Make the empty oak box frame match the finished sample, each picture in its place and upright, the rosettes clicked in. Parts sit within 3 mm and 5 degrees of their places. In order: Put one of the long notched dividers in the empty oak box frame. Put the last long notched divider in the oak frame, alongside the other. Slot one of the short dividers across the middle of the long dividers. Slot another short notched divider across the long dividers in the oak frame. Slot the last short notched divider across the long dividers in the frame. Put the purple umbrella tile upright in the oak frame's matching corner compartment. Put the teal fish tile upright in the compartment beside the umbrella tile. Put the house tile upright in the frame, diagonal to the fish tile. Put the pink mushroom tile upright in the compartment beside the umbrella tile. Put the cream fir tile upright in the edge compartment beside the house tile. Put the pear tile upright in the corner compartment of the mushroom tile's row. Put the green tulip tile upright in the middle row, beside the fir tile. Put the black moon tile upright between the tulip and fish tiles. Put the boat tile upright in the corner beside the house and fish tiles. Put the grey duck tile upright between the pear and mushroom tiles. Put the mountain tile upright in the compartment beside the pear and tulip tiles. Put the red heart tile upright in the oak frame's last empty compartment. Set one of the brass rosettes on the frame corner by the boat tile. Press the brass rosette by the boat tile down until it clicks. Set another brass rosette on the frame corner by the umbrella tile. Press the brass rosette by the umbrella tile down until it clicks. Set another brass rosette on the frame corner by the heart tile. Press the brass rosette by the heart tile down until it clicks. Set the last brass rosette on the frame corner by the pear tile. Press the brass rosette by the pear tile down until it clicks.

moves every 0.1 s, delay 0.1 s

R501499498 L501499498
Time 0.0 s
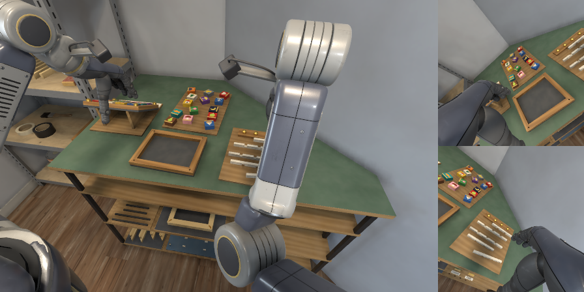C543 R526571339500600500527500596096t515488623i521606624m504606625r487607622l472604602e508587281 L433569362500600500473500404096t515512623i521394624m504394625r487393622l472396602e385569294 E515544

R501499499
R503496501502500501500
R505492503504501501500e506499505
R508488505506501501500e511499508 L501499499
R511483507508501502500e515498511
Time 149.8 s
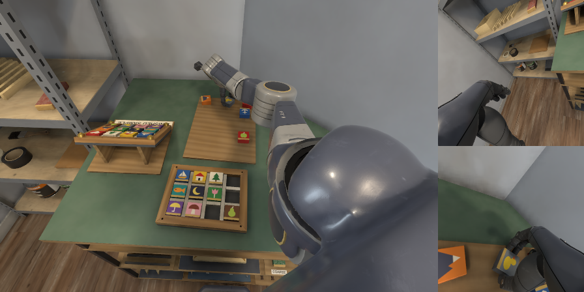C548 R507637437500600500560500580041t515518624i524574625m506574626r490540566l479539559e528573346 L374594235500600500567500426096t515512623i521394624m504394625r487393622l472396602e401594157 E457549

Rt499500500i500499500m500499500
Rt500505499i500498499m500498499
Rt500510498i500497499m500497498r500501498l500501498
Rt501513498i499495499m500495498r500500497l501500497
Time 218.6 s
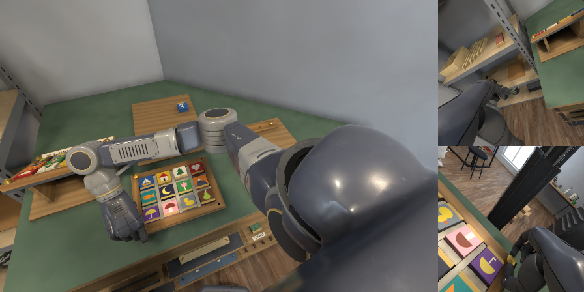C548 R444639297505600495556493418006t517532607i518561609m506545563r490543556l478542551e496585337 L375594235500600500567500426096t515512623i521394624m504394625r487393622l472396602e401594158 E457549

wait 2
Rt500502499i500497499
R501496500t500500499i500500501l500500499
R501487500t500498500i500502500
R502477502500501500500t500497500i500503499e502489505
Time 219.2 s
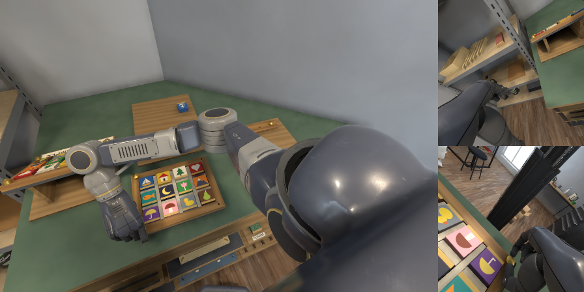C548 R444638297505600494556493418006t517532606i518561609m506545564r490543557l479542552e496584337 L375594235500600500567500426096t515512623i521394624m504394625r487393622l472396602e401594158 E457549

R506468513500508500500t499493500i499508499m500499503r500499502l500499502e513480513
R510464527500517500500t500495500m500500506r500498504l500499503e529473520
R516476544500528501500m500500506r500500504l500499503e546483520
R521492557500536501500m500500506r500500504l501499505e559499514
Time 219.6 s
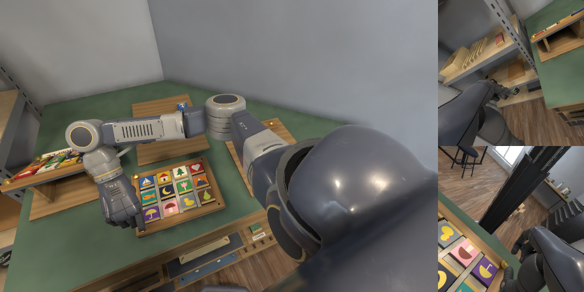C548 R446625303504600494545493411015t517526606i517567608m506544567r490542559l478541553e503576343 L375594235500600500567500426096t515512623i521394624m504394625r487393622l472396602e401594158 E457549

R524500562499539500500m500499505r500500503e561505507
R526501562499538500500l501499504e557503502
R528500560500536500500r500500502l500500502e553504497
R530499559501534500500m500500501e547502494
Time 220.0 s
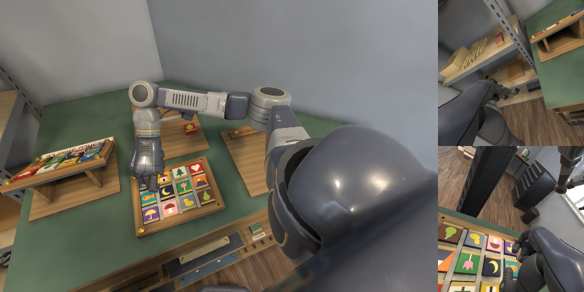C548 R455623329499600492490492401016t517525606i517569608m506544573r490542563l479539558e529576346 L374594235500600500567500426096t515512623i521394624m504394625r487393622l472396602e401594157 E457549

R533500557501532500500r500499502l500500501e541501492
R536500555500529500500e536499491
R540500552500526500500e532499490
R544499549501522500500e528498490
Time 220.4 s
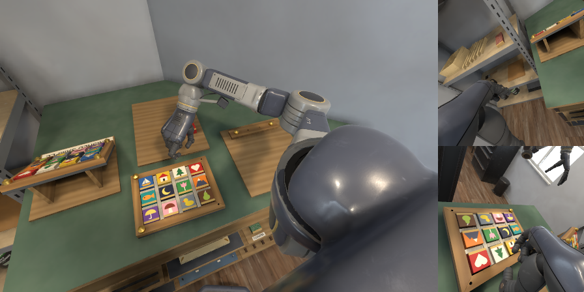C548 R469623354496600493444492418016t517525606i517569608m506544574r490541565l479539559e548577342 L374594235500600500567500426096t515512623i521394624m504394625r487393622l472396602e401594157 E457549

R549499544501517500500e524496491
R552500540501513499500e519495492
R553500538501511499500e513495495
R553502536500510500500e508493498
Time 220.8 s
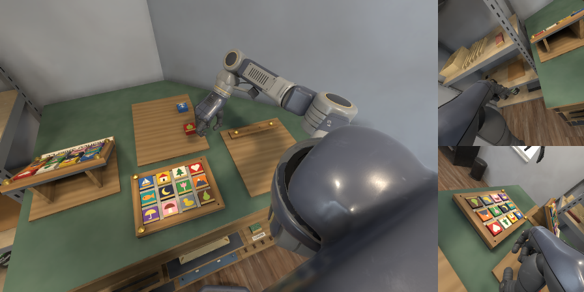C548 R491623375494600495423493436016t517525606i517569608m506544574r490541566l479539560e559576338 L374594235500600500567500426096t515512623i521394624m504394625r487393622l472396602e401594157 E457549

R546513530500508500500e502497500
R535525523501506499500
R519528513501504499500
R506523504
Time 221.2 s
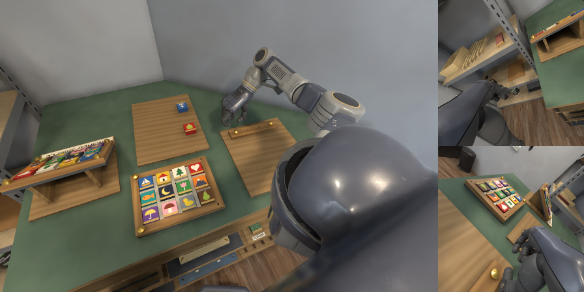C548 R511629388494600496415492447016t517525606i517569608m506544574r490541566l479539560e560575337 L374594235500600500567500426096t515512623i521394624m504394625r487393622l472396602e400594157 E457549

R500513499
hold
hold
hold
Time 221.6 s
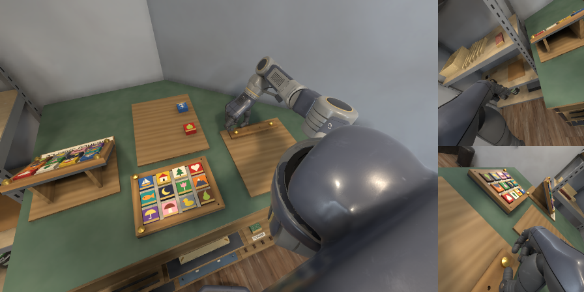C548 R512636390494600496415493448016t517525606i517569608m506544574r490541566l479539560e559578337 L374594235500600500567500426096t515512623i521394624m504394625r487393622l472396602e401594157 E457549

hold
hold
R499499499
hold
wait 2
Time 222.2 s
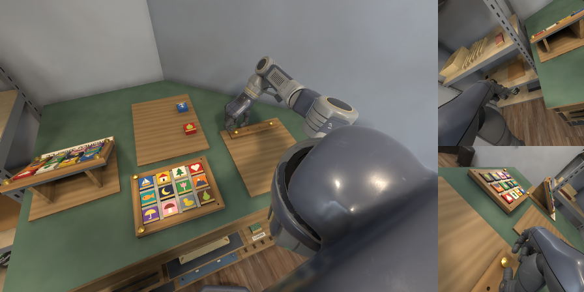C548 R512635390494600497415493448016t517525606i517569608m506544574r490541566l479539560e559578337 L374594235500600500567500426096t515512623i521394624m504394625r487393622l472396602e400594157 E457549

R500507498
R500514498500499501500
R500514498
R500510499500500500500
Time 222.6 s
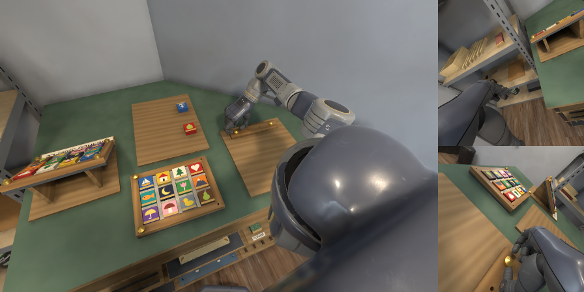C548 R512639389493600496415493447016t517525606i517569608m506544574r490541566l479539560e558579337 L374594235500600500567500426096t515512623i521394624m504394625r487393622l472396602e400594157 E457549

R500505499
hold
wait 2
Rt500504501i501494500
hold
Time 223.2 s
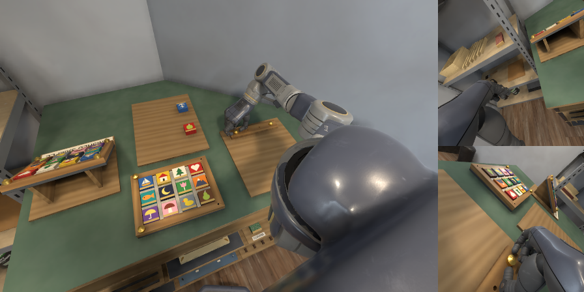C548 R512641390494600497415493448016t517526605i517569608m506544574r490541566l479539560e557580337 L374594235500600500567500426096t515512623i521394624m504394625r487393622l472396602e400594158 E457549

Ri501494500
Ri500494500
Rt500502501i500494500
Rt500502501i500500499
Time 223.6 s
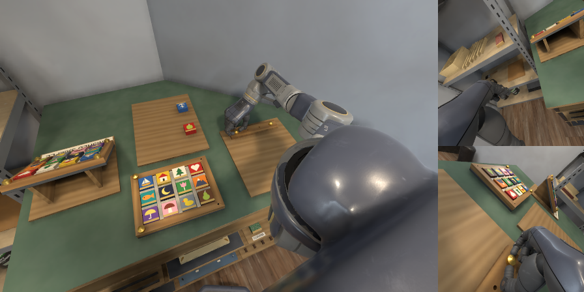C548 R512641390494600497415493448009t517529606i518562608m506544574r490541566l479539560e557580337 L374594235500600500567500426096t515512623i521394624m504394625r487393622l472396602e400594158 E457549

Rt501500500i500499499
Rt501501499i501497498m500500499l500500499
Rt501502499i501494498m500500497r500500497l500500497
Rl501500497
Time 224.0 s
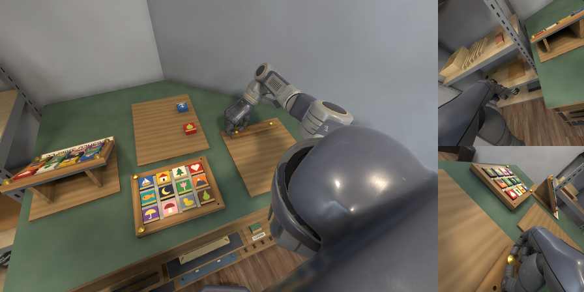C548 R512641390494600497415493448007t517530605i518561608m506544574r490541566l479539559e557580337 L374594235500600500567500426096t515512623i521394624m504394625r487393622l472396602e400594158 E457549

Rt500502500m500500497
Rm500500497r500500497l501501498
R500499498m500500497l500500498
R500494498
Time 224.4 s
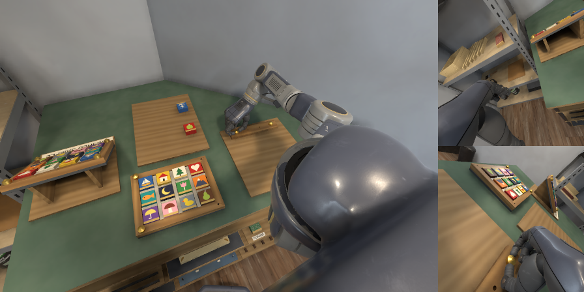C548 R512641390494600497415493448006t518531606i518561608m507544570r490541562l479539556e557580337 L374594235500600500567500426096t515512623i521394624m504394625r487393622l472396602e400594158 E457549

R500488499m500500497r500500497l500500498
R501482499e504490502
R498473495e509487500
R491461489500502500500m500501498r499501499l500501499e515487496
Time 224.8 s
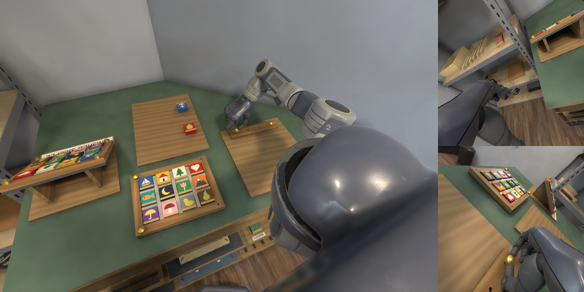C548 R512637389494600496415493448006t518531606i518560608m507544567r491541559l479540554e559578337 L374594235500600500567500426096t515512623i521394624m504394625r487393622l472396602e401594157 E457549

R479463478500504500500e519493491
R466479464500507499500e521503485
R457493454501509499500e518511484
R453498451501509499500e513512486
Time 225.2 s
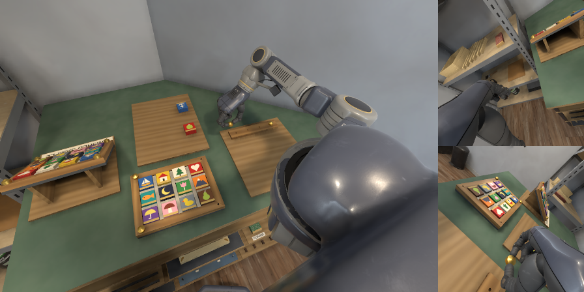C548 R503623380495600497412494453007t518531606i518560608m507545565r490541558l478541553e567576333 L374594235500600500567500426096t515512623i521394624m504394625r487393622l472396602e400594157 E457549

R455505453500508500500e505511492
R461517459500507500500e501513494
R473526470500506500500e498516495
R487527485e497515495
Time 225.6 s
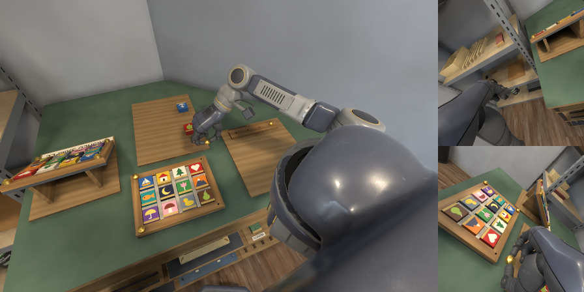C548 R483626361496600499407496464007t518531606i518560608m507545565r490541558l478541553e570581329 L374594235500600500567500426096t515512623i521394624m504394625r487393622l472396602e401594158 E457549

R497521496
hold
R501502499
hold
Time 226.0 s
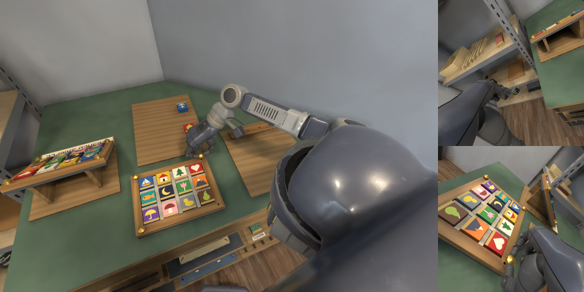C548 R480635357496600499406496467007t518531606i518560608m507545565r490541558l478541553e569585327 L374594235500600500567500426096t515512623i521394624m504394625r487393622l472396602e401594157 E457549

hold
R501501499501500500500
R501503499
R501504499501500500500
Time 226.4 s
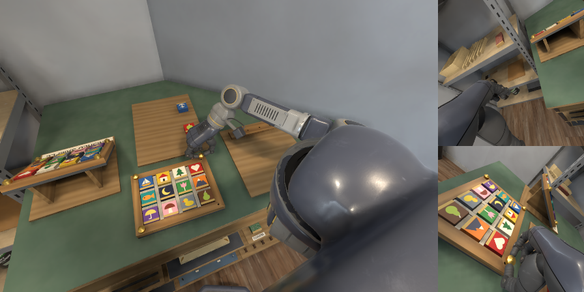C548 R480636357496600499406496467007t518531606i518560608m507545565r490541558l478541553e570586327 L374594235500600500567500426096t515512623i521394624m504394625r487393622l472396602e401594158 E457549

R501505500
R500504500
R500503499
R500503499
